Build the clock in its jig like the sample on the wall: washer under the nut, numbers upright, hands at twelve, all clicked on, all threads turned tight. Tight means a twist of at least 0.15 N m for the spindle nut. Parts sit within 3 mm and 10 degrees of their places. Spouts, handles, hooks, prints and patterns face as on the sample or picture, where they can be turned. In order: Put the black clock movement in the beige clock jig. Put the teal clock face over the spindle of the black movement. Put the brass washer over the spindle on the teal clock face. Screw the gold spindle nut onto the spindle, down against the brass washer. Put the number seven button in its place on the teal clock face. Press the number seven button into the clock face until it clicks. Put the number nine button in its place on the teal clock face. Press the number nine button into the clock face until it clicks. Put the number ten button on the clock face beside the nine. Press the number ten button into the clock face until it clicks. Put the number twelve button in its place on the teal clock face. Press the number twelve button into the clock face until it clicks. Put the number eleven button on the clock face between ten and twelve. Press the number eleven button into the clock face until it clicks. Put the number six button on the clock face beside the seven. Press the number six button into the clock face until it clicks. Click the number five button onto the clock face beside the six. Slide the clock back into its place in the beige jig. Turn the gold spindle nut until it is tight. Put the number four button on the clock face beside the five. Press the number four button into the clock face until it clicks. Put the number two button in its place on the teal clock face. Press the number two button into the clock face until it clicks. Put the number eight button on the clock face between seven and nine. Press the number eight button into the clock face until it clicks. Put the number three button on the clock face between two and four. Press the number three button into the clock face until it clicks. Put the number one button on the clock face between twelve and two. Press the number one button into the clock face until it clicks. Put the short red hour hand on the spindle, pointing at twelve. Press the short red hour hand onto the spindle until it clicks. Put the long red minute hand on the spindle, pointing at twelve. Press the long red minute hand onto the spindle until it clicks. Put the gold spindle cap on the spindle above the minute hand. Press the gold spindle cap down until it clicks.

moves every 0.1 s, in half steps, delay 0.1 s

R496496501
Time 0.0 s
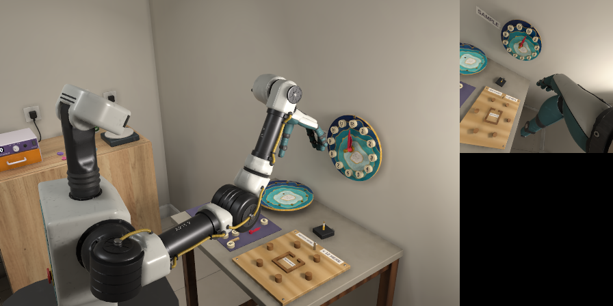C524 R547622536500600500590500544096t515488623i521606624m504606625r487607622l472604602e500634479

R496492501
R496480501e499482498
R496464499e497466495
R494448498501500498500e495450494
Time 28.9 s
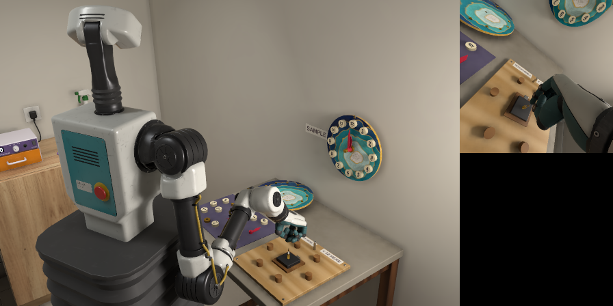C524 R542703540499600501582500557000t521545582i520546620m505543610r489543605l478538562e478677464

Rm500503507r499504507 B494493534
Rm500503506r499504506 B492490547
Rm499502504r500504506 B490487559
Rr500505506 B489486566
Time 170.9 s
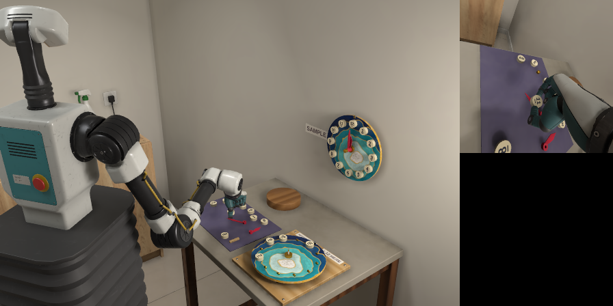C524 R501717601500600500509500600011t517528607i517564608m507544564r490541557l479540552e460671508

R602480418500488500500
R602478418500488500500r500502499l500501499
R602480418499488502500
R600480418499488502500
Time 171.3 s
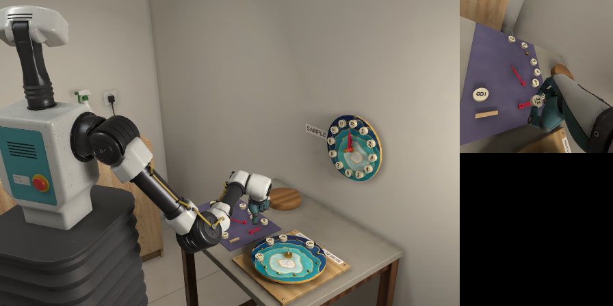C524 R522714584500600500501500600012t517528607i517564608m507545563r490543556l478541551e479660494

R602478418500488500500
R600480420500488500500
R594480426500488500500
R583484433500490500500
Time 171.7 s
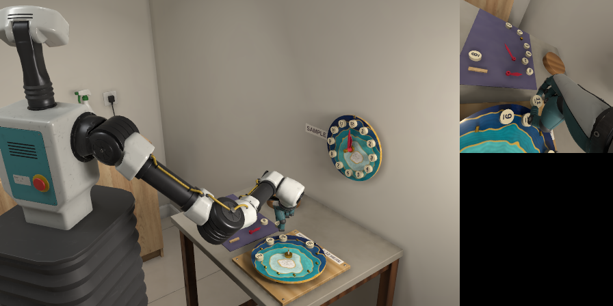C524 R543711568500600500492500600012t517528607i517564608m507545563r490543556l478542551e492646488

R559498451500492500500
R535510469
R514510488
hold
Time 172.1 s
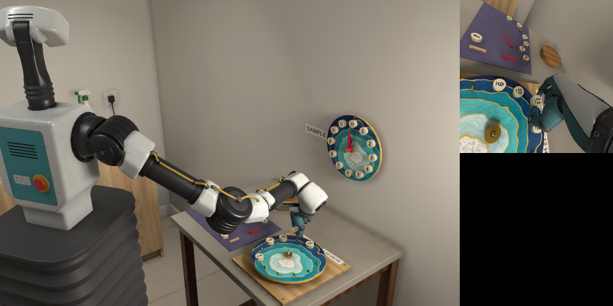C524 R552712560499600500488500599012t517528607i517564608m507545563r490543556l478542551e495643491

hold
R496496499
hold
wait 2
R500508500500502500500
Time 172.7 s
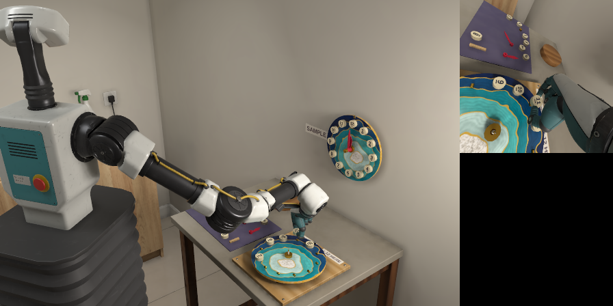C524 R552712561500600500488500599012t517528607i517564608m507545563r490543556l478542551e495643491

R501520502500504500500
R499528502
R499528504501502498500
R498522501
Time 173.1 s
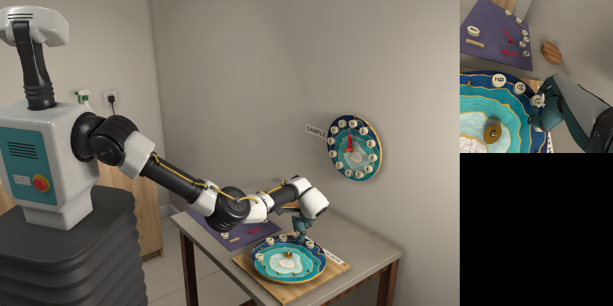C524 R553717561500600500490500600012t517528607i517564608m507545563r490543556l478542551e494645496

R496512501
R497504497
hold
hold
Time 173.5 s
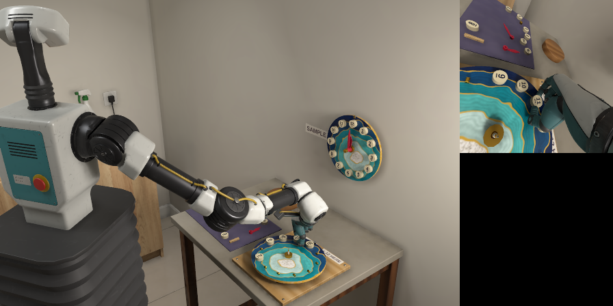C524 R553720561500600500491500600012t517528607i517565608m507545563r490543556l478542551e493646497

R498494499t500508497i502490496
Rt500503499i501496499
R498492499t500499500i500501500
R496488499t499496500i499503500
R496486499t499494500i499505500
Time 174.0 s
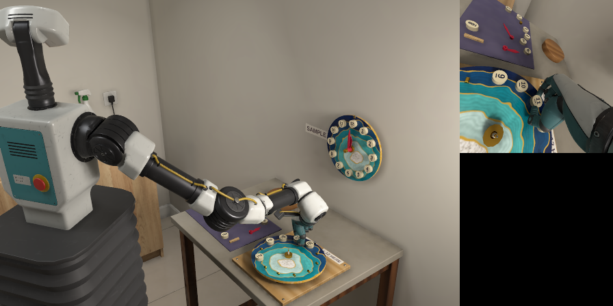C524 R553719561500600500491500600013t517527607i518566609m507545563r490543556l478542551e493646497

R496486501t499492501i499508499m500499505r500498504l500500503
R496486505t500496500i499506499m500498507r500499504l500499503
R494486513i500503499m500499508r500498507l501498506
R492488525t500501499m500500506l500499503
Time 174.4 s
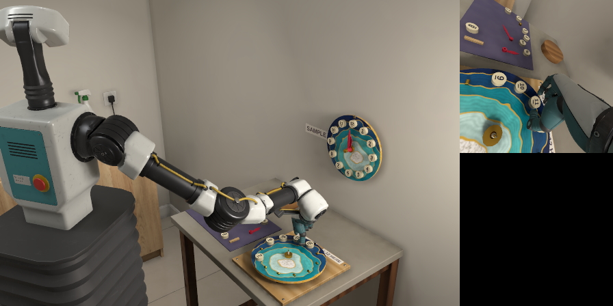C524 R553717562500600500491500600023t516520607i516573608m507543568r490541559l478541554e493645496

R490494533m500500504r500500504l500500503
R492496525r500500502l500500502
R493500515m500500502r500500502
R497506503
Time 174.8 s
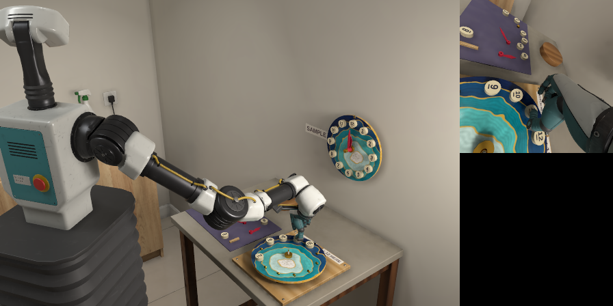C524 R552717567500600500491500600022t516521606i517573607m507543573r490541564l478540558e493646500

R496516501r500500502l501500501
R496522499
R494528498
R494528500l500499501
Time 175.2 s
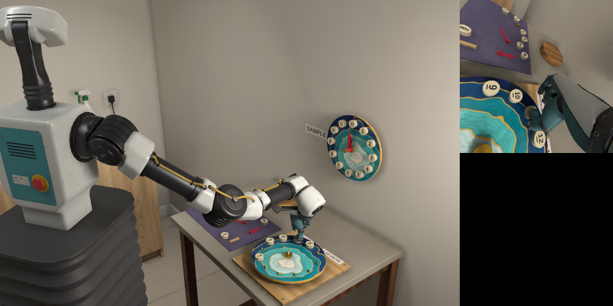C524 R552718567501600500491500600021t517522605i517573607m507543574r490541566l479540559e492647503

Rt500499502
Rt500498503
hold
Rt499497504
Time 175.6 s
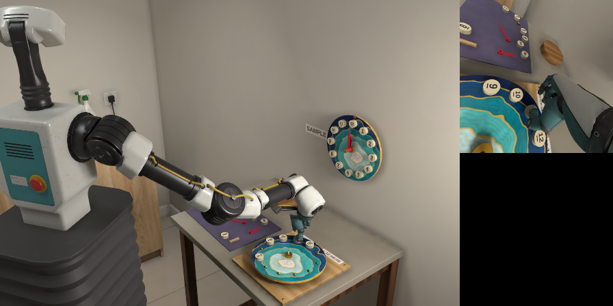C524 R552718567501600499491501600021t518522604i517573607m507543574r490541566l479539560e492646505

R491518501t498497504
R491504501
R492492500t498497504
R494482500504500501500
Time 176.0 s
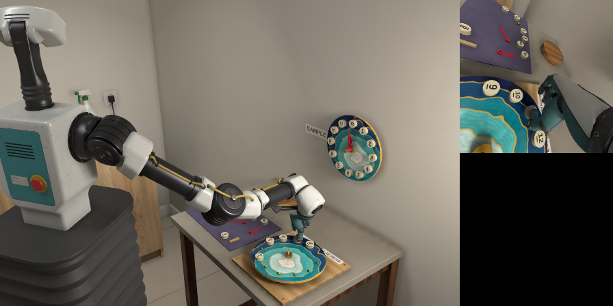C524 R552718567501600499491501600022t516521606i517573607m507543574r490541566l479539560e492647502

R491476503t499498503
R483472516t500500501
R468478536t501502498
R451492565500498500500
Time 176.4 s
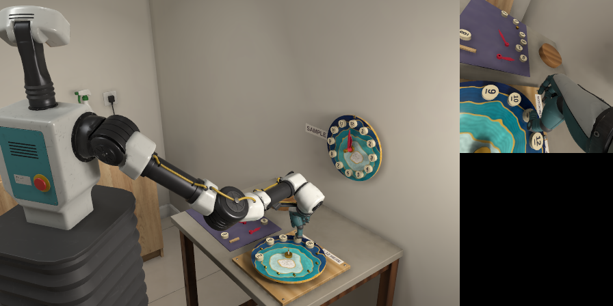C524 R550714569500600500491500600024t516519609i517573607m507543574r490541566l479539560e492647499

R435506589
R424512604500498500500
R424516604500498500500
R428514597500496500500
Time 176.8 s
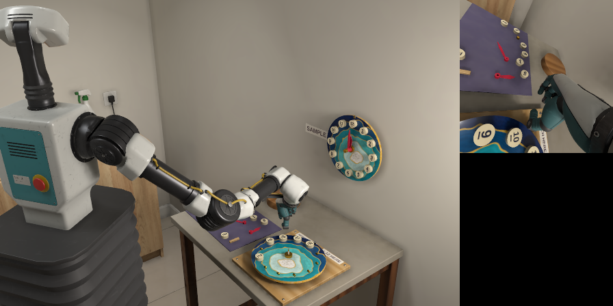C524 R538716587500600500490500599022t516521607i517573607m507543574r490541566l479539560e484655512

R440514580
R458516556
R477514528501500498500
R488506511
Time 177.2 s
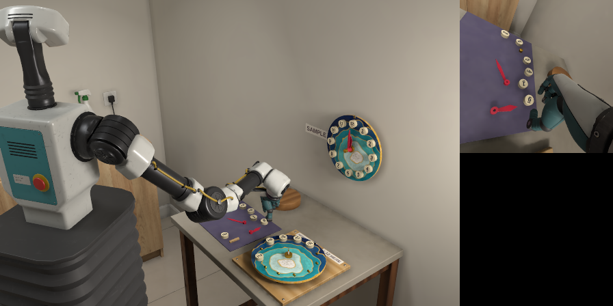C524 R528720602500600500488500599022t516521607i517573607m507543574r490541566l479539560e477656523

R496500501
hold
hold
hold
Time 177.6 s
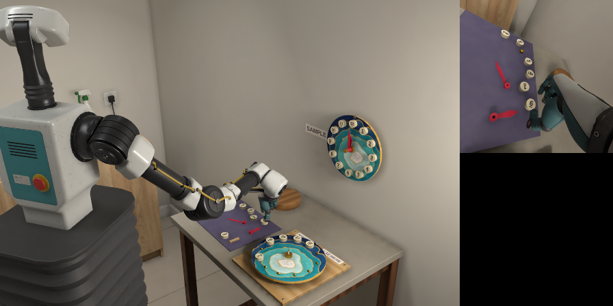C524 R527721603500600500488500599022t516521607i517573607m507543574r490541566l479539560e477657523

R499510498
R499526498
R499536498
R497534497
R497520497500500500500
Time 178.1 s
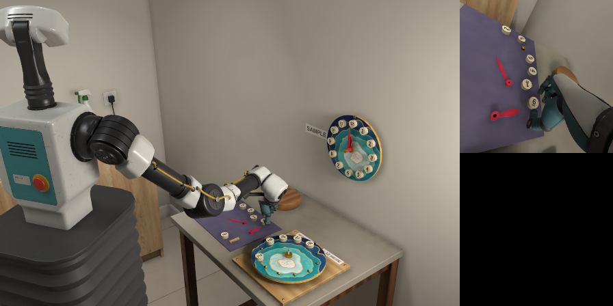C524 R527726602500600500488500599022t516521607i517573607m507543574r490541566l479539560e476655527

hold
R498496499
hold
hold
Rt500504499i500495500
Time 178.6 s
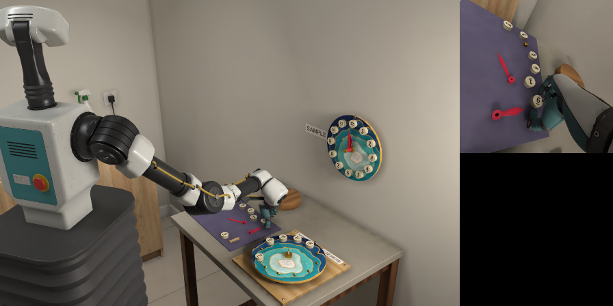C524 R527728602500600500488500599022t516521607i517573607m507543574r490541566l479539560e476655528

hold
hold
Rt501502500i501495500
Ri501495500
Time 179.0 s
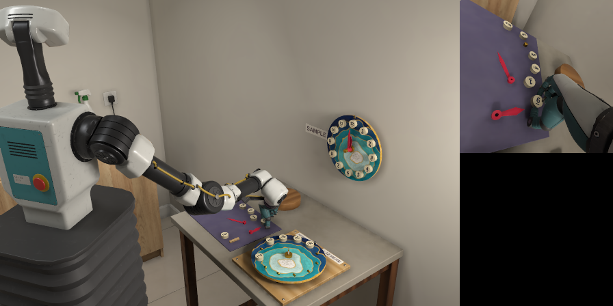C524 R527728602500600500488500599015t517525606i517568607m507543574r490541566l479539560e476655528

Rt500497500
Rt500498500i499500500
Rt500504499i500497499m500500499r500500499l500500499
Rt500510498i501492497m500500497r500500497l501500497
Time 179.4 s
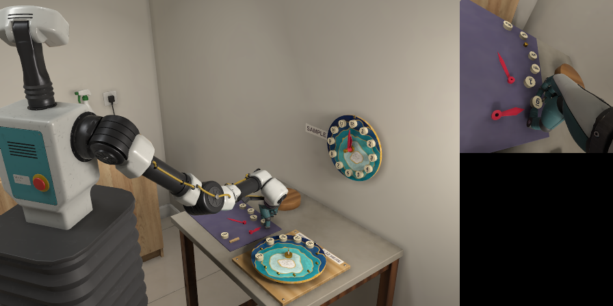C524 R527728602500600500488500599015t517524606i518565608m507543574r490541566l479539560e476655528

Rt501513496i502489495
R497488497m500500497r500500497
R497474497t501512496i502488495m500500497r500500497l501501497
R499454498m500500497
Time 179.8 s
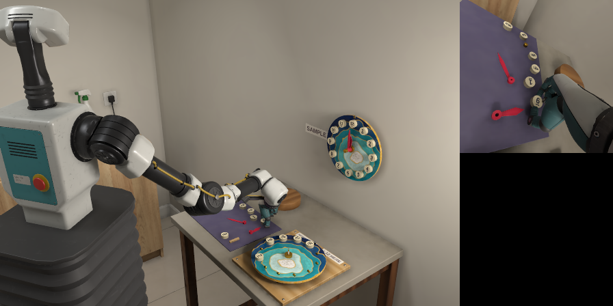C524 R527727602500600500488500599011t517527607i518564608m507543571r490540563l479539556e476656526

R498436499m500500497r500500497
R496432499m500500497r500500497l500500498
R496442499
R496462499i503487493m500500497r500501497l500500498
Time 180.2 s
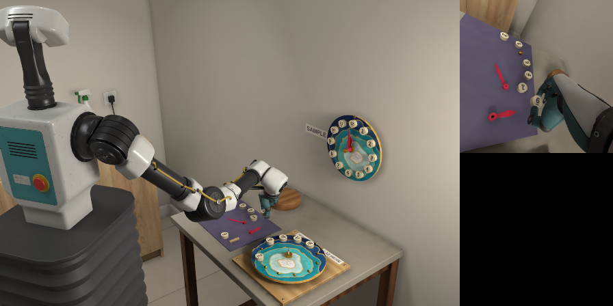C524 R527715602500600500488500599011t517528607i517564608m507543567r490540559l479540553e478657521

R498480499
R498492499
Rm500501498r499501498l500501499
hold
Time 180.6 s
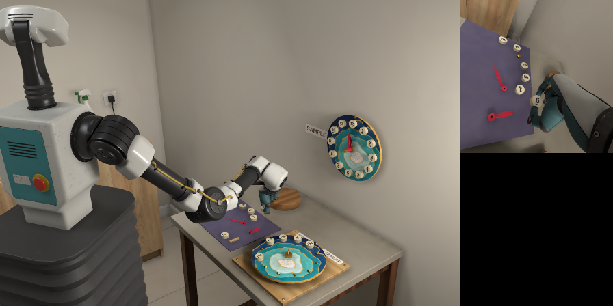C524 R527713602500600500488500599011t517528607i519564608m507544564r490541557l479540552e478657521

B500501499
B503503491
Rm500501499r500501499l500501499 B508507477
B513511461
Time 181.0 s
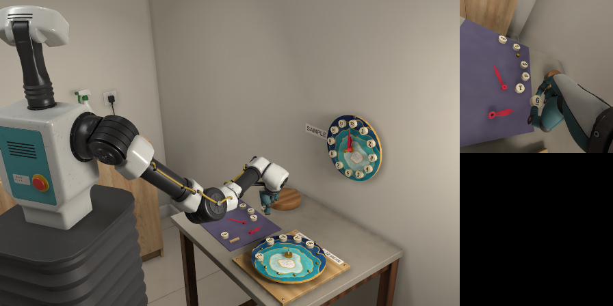C524 R529713599500600500491500600012t517528607i519564608m507545563r490542556l478541551e478657519

B517516448
B520519439
B523520432
B523520431
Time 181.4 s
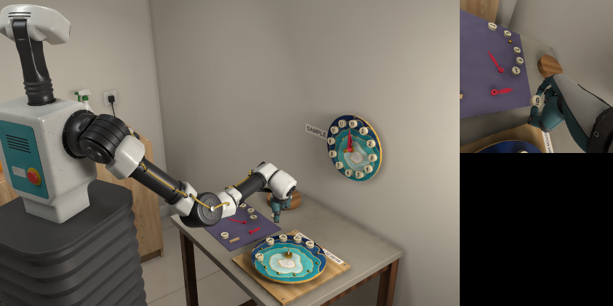C524 R538713583500600500509500600012t517528607i519564608m507545562r490543556l478542550e474657513

B521519435
B519517441
B516514452
B511510468
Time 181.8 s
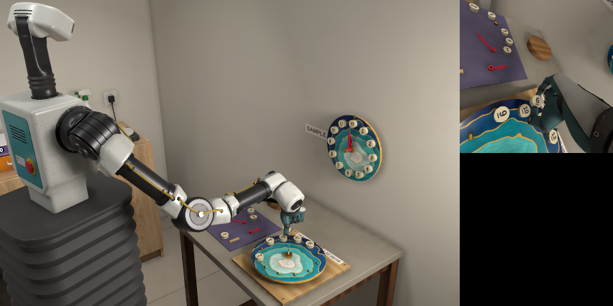C524 R545713565500600500527500596012t517528607i519564608m507545562r490543556l478542550e469656508

B506505483
hold
hold
hold
